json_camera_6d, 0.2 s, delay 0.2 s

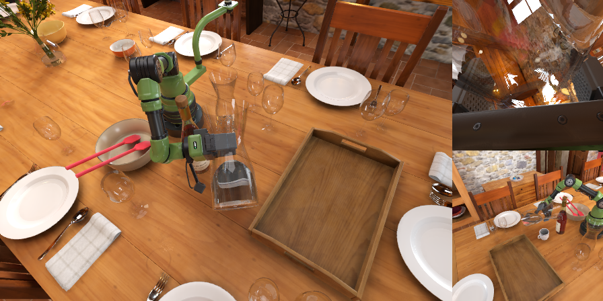R 13 -14 632, 99 -12 1, 2 18 98, 84. Camera 1519, -8 -61 -79
{"arm": {"position": [0.013, -0.014, 0.632], "rotation": [0.116, 0.977, -0.177, 0.015, 0.176, 0.984], "gripper": 0.084}}

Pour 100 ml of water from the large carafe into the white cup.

{"arm": {"position": [0.051, -0.082, 0.641], "rotation": [0.400, 0.888, -0.225, -0.100, 0.286, 0.953], "gripper": 0.074}}
